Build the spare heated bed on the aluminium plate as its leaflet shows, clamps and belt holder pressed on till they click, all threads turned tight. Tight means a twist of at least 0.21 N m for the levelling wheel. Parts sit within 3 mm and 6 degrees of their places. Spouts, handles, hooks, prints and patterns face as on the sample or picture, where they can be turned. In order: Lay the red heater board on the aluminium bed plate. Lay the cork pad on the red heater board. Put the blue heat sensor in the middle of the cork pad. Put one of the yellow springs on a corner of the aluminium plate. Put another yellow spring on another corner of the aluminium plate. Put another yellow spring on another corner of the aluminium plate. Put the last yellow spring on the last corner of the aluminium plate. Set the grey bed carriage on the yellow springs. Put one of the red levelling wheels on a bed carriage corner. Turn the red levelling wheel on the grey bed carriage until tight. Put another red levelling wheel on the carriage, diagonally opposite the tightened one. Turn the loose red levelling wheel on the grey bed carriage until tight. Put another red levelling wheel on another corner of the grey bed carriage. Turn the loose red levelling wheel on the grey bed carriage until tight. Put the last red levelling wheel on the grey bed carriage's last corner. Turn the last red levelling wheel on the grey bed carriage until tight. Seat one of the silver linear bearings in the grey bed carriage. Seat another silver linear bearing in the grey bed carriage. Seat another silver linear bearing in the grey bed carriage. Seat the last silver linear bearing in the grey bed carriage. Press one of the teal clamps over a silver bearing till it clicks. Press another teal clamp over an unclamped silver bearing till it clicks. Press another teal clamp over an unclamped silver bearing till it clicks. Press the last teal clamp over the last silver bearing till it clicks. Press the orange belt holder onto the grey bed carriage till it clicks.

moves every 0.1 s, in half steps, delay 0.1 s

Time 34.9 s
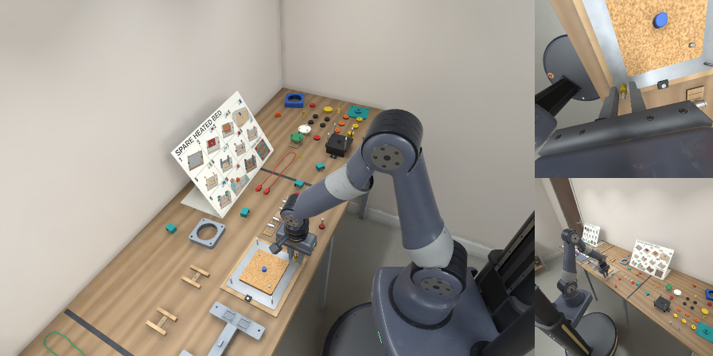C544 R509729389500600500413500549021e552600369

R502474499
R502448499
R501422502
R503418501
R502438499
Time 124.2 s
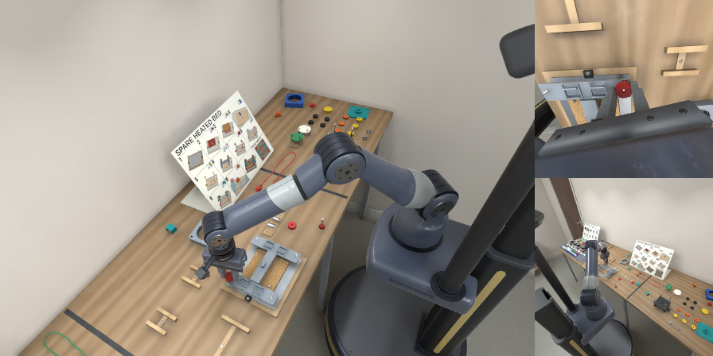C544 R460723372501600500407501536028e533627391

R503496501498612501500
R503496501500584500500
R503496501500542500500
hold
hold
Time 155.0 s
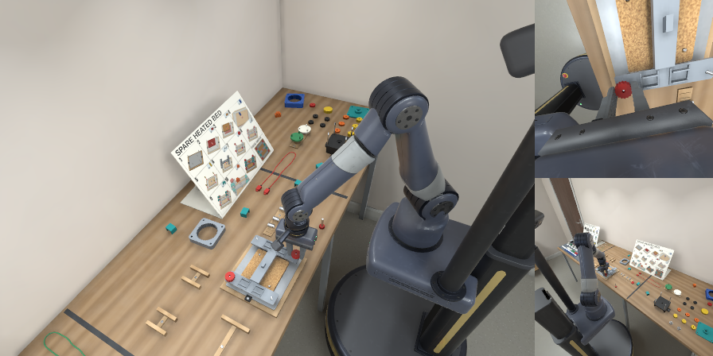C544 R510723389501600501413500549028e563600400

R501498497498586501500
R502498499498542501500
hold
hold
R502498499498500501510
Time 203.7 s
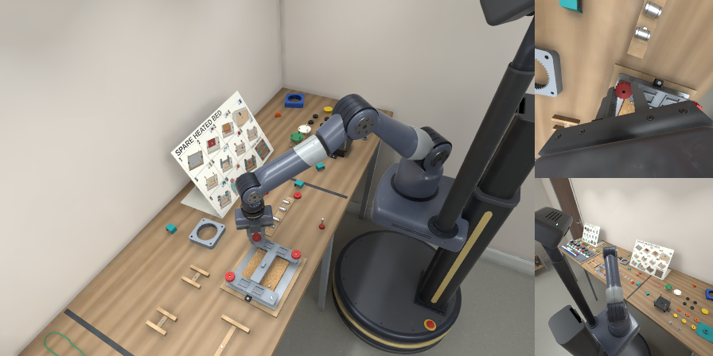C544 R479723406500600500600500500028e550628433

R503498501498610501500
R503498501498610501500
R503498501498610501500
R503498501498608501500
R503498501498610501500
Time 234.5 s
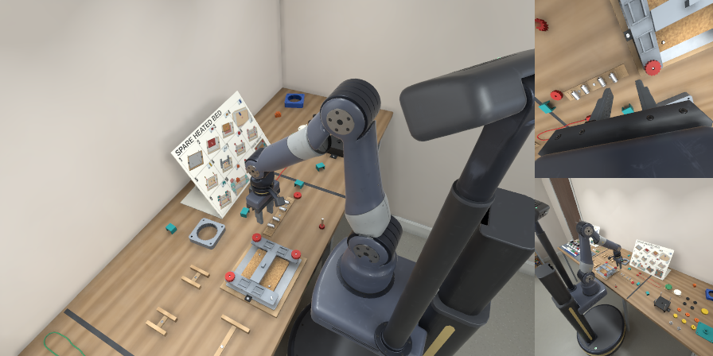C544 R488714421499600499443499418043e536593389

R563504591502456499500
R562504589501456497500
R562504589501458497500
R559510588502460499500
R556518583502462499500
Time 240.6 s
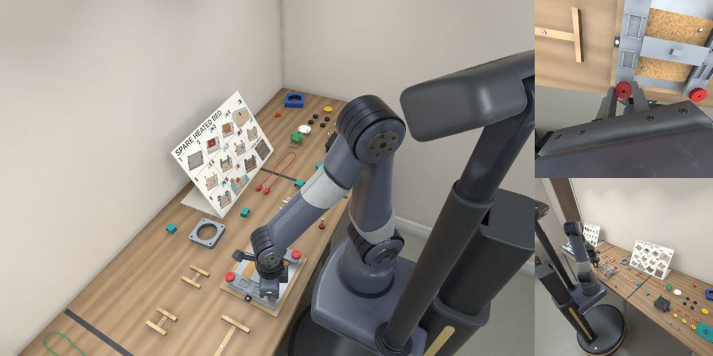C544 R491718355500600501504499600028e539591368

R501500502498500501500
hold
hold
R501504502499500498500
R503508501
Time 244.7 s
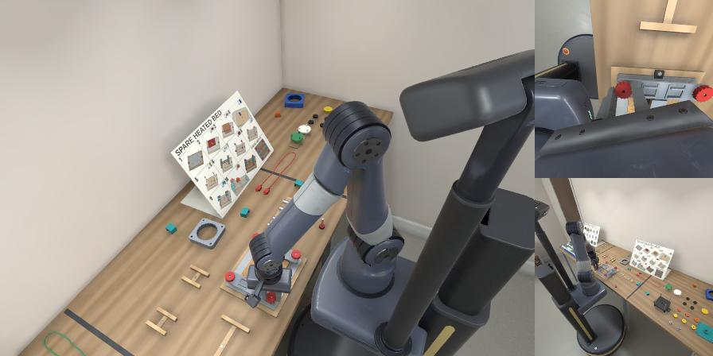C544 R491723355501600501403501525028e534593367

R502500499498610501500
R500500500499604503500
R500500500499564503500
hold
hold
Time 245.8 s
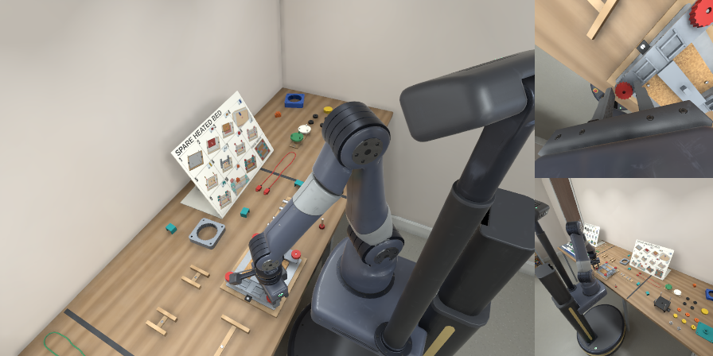C544 R491723355501600500450500587037e534593367

R501498502499430503500
R501498502501400502500
R500498500500392500500
R502498499500390500500
R501500502500390500500
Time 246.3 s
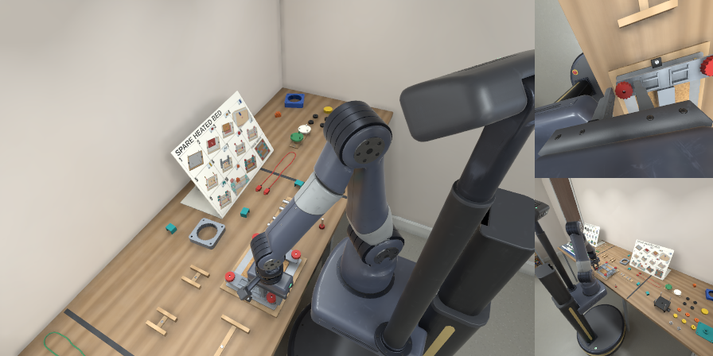C544 R491723355500600500408500539037e534593367

R501500502500390500500
R501500502501392502500
R503498501503390501500
R503498501502390499500
R500500500500390500500
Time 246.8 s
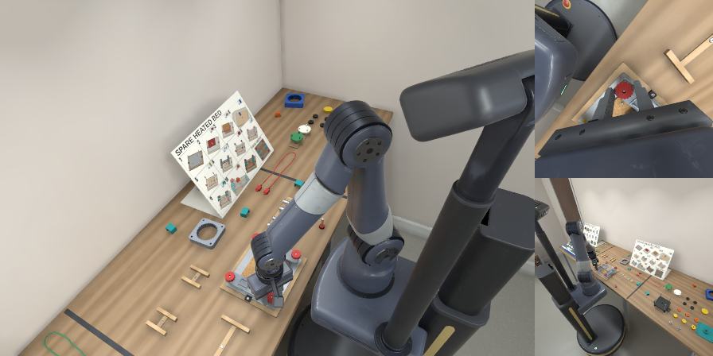C544 R491723355500600500420500440037e535593367

R501500502500390500500
R501500502500392500500
R501500502500390500500
R500500500503390501500
R501498502503390501500
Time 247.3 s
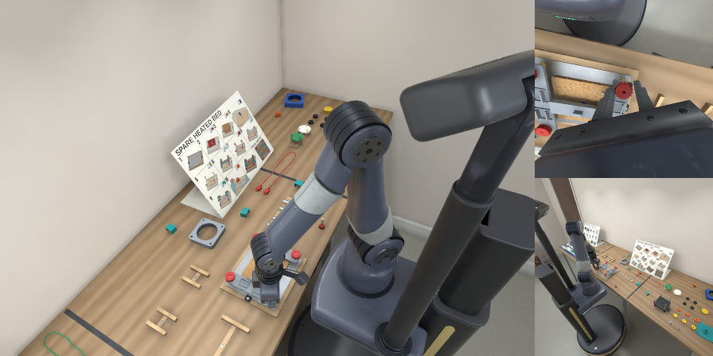C544 R491723355500600499510499401037e534593367

R503498501500388500500
R501500502500392500500
R500500500502392499500
R500500500502390499500
R503498501500390500500
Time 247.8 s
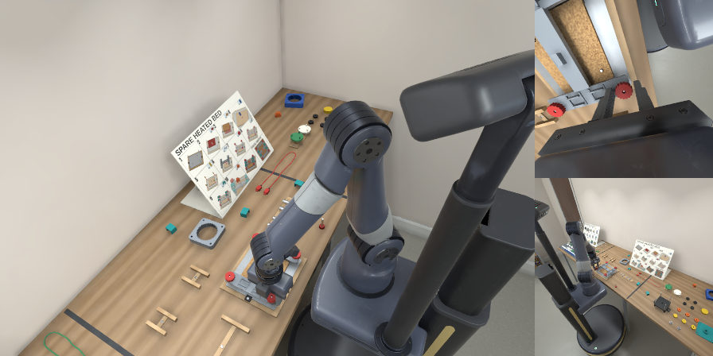C544 R491723355500600500591500458037e534593367

R503498501500390500500
R501500502501390502500
R501500502501390502500
R501500502500390500500
R501498502500392500500
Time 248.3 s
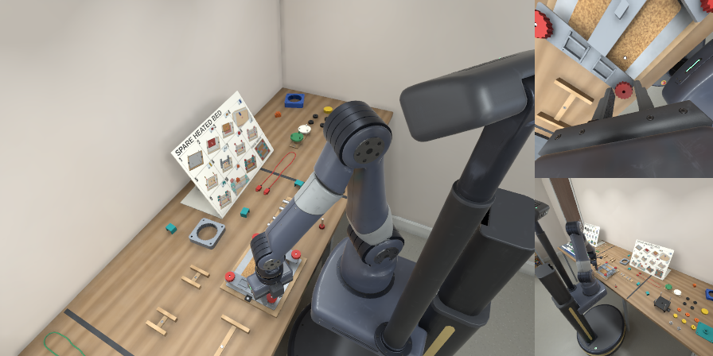C544 R491723355500600500582500557037e534593367

R501498502500390500500
R503500501503390501500
R500500500501414502463
R500500500500460500500
R501498502500490500500
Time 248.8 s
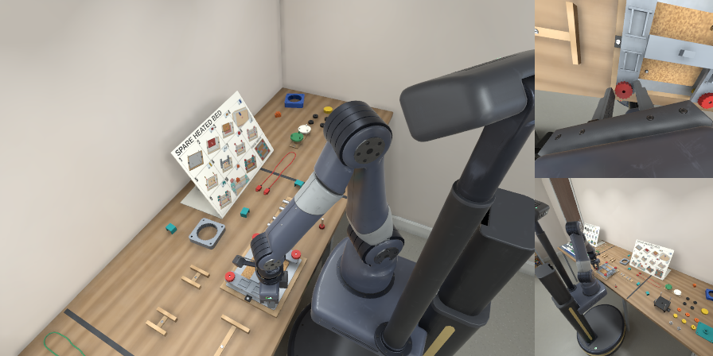C544 R491723355500600500500500600036e534593367

hold
hold
hold
R502500499500526500500
R502500499500570500500
R503500501498600501500
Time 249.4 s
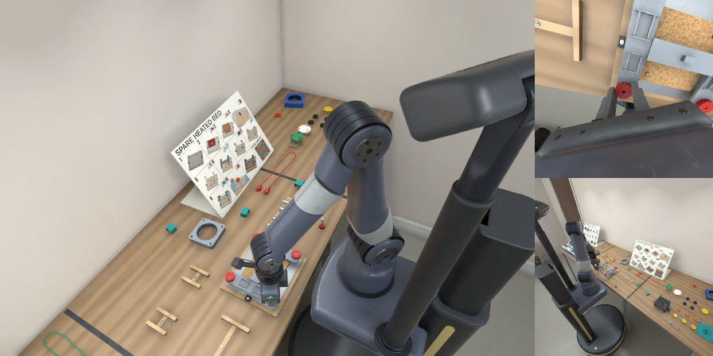C544 R491723355500600500503500600028e534593367

R503500501498610501500
R502500499498612501500
R502500499498612501500
R502498499498610501500
R502498499498610501500
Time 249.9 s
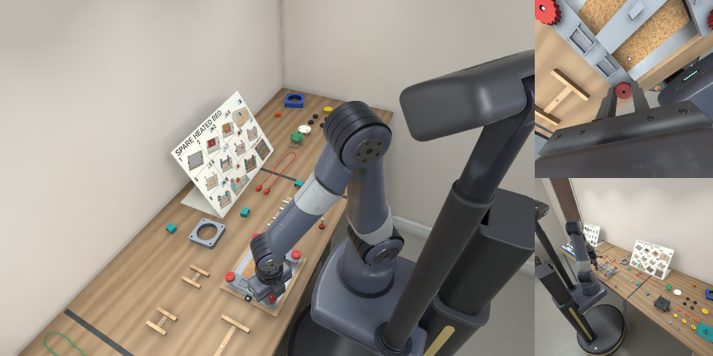C544 R491723355500600501585500552028e534593367

R502498499496608501500
R502498499496610501500
R502498499498612501500
R502498499498612501500
R502498499498612501500
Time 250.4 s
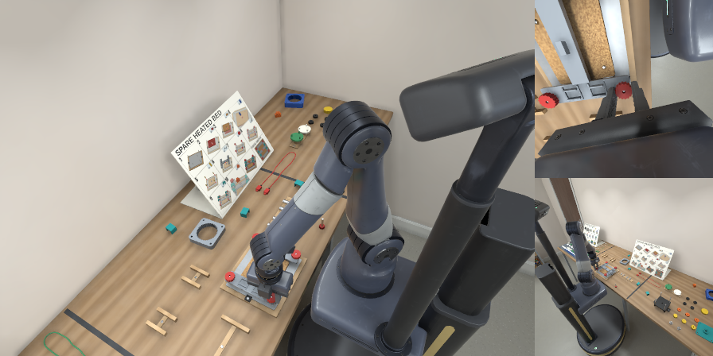C544 R491723355500600500589500454028e534593367

R502498499498612501500
R502498499498610501500
R502498499498610501500
R502498499498610501500
R502498499498612501500
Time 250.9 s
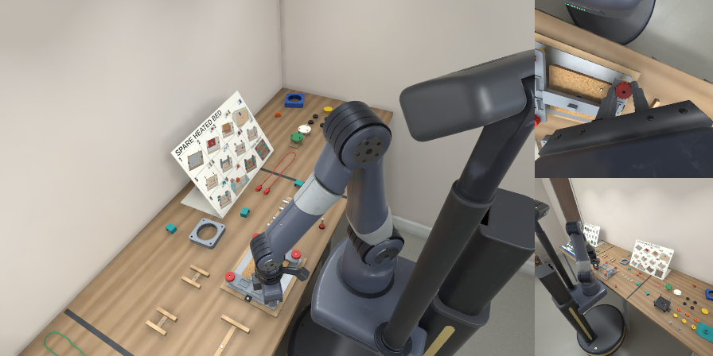C544 R491723355500600501506501400028e534593367

R502498499498612501500
R502498499498610501500
R502498499498610501500
R502498499497612503500
R502498499497610503500
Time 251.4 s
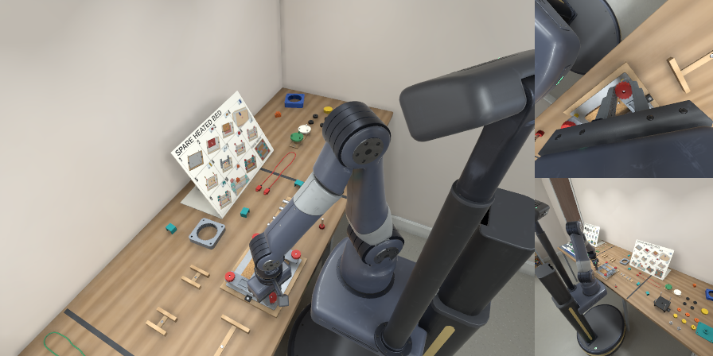C544 R491723355501600501417501444028e534593367

R502498499498610501500
R503498501498610501500
R503498501498610501500
R503498501498610501500
R502498499498608501500
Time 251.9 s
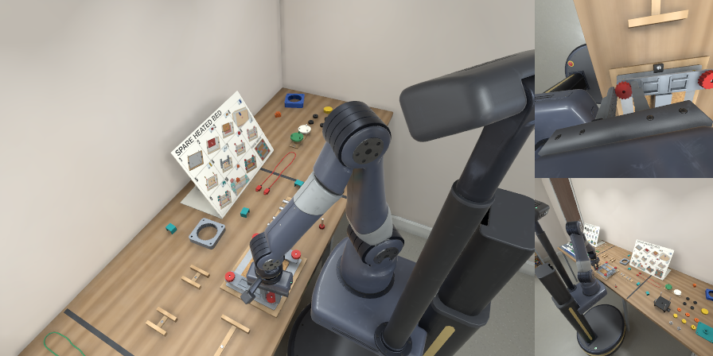C544 R491723355500600500410500544028e534593367

R502498499498586501500
R502498499500542500500
hold
hold
R503498501500500500510
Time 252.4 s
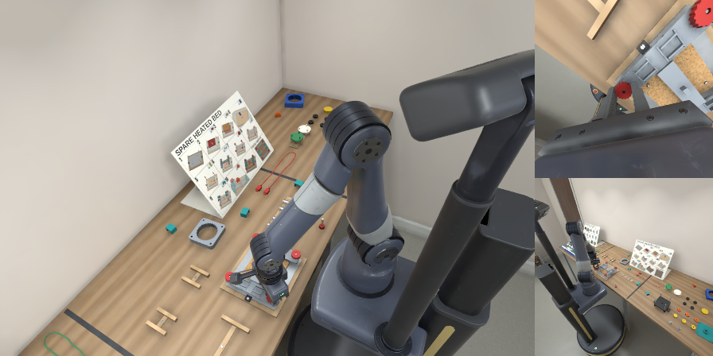C544 R491723355500600500450500586028e534593367

R503498501500500500509
hold
hold
R500500500500492500500
R500500500500454500500
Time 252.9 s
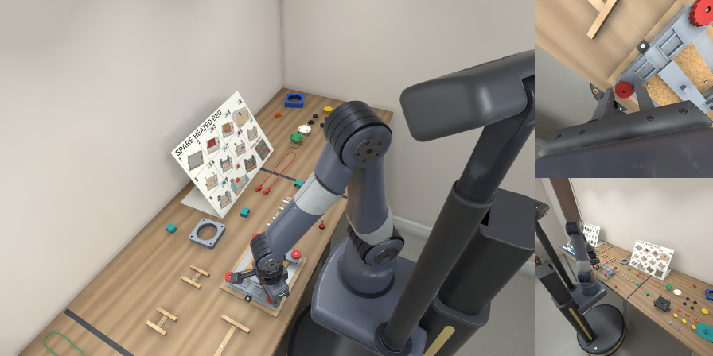C544 R491723355500600500450500587038e534593367

R501498502500412500500
R501498502500392500500
R501500502500392500500
R500500500501392502500
R501498502501392502500
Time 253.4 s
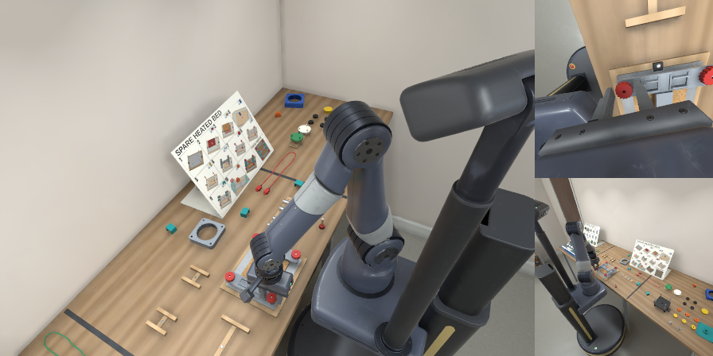C544 R491723355500600500404500529037e534593367

R503498501500390500500
R501500502500390500500
R500500500502390499500
R501500502502390499500
R501500502500390500500
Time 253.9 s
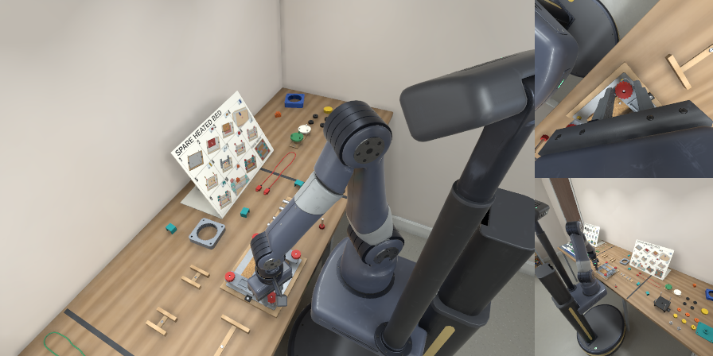C544 R491723355500600500426500433037e534593367

R501498502500392500500
R502498499500390500500
R502500499500390500500
R501500502501388502500
R501500502501388502500
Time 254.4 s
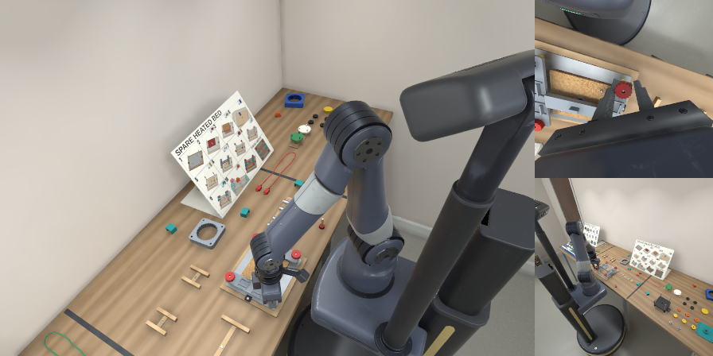C544 R491723355500600500520500402037e534593367

R501498502502390499500
R501498502502392499500
R501500502500390500500
R503500501501390502500
R503500501501392502500
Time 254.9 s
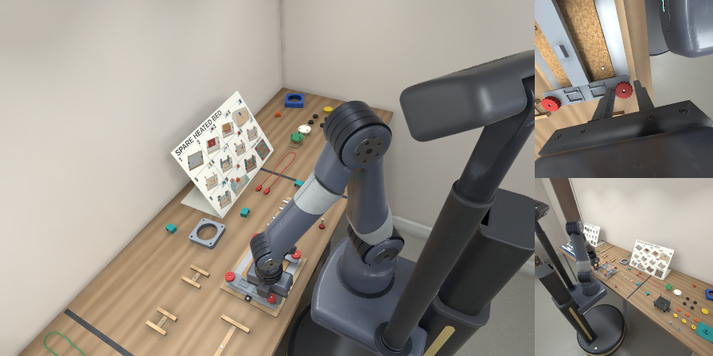C544 R491723355500600500595500468037e534593367

R500498500502390499500
R500498500502390499500
R501500502500390500500
R501500502500392500500
R501500502501392502500
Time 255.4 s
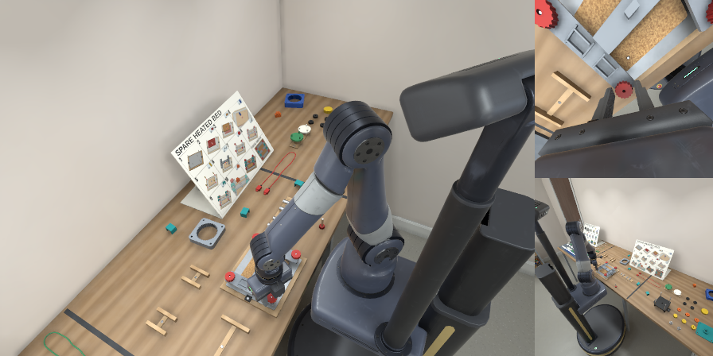C544 R491723355500600500576500565037e534593367

R503498501501392502500
R503498501500396500500
R500500500500436500500
R500500500500478500500
hold
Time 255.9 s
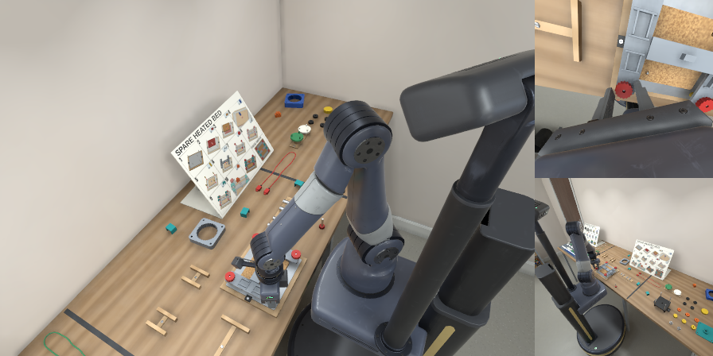C544 R491723355500600500498500600037e534593367

R501498502500500500463
hold
R501500502
hold
R502500499500508500500
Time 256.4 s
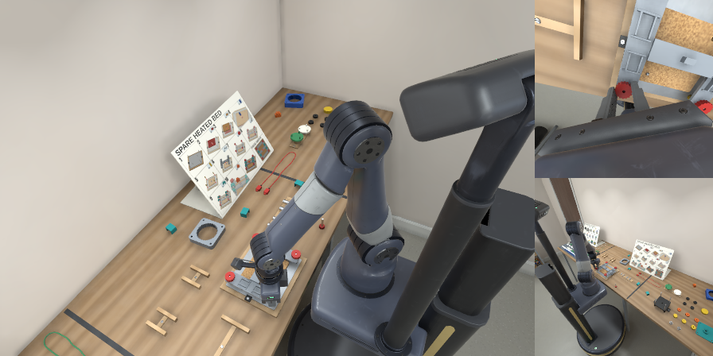C544 R491723355500600500496500600028e534593367

R502500499500546500500
R502500499498588501500
R501500502498608501500
R501500502498610501500
R500500500498610501500
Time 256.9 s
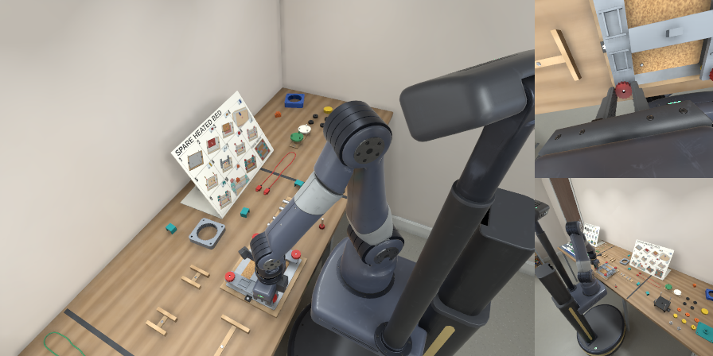C544 R491723355500600500548500588028e534593367

R502500499498610501500
R502500499498608501500
R502500499498610501500
R502500499498610501500
R500500500496608501500
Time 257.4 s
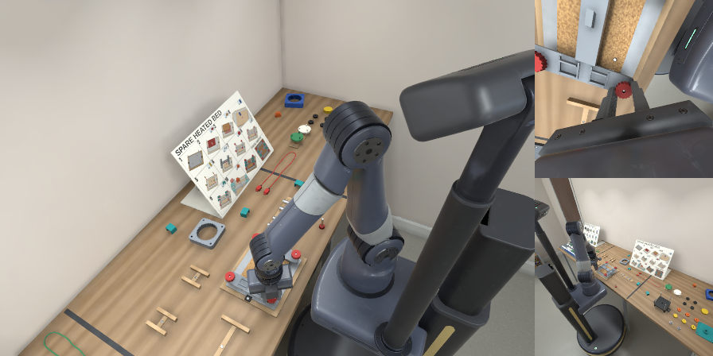C544 R491723355501600501600499503028e534593367

R501500502497612503500
R503500501499612503500
R503500501500608500500
R503500501500608500500
R502500499498610501500
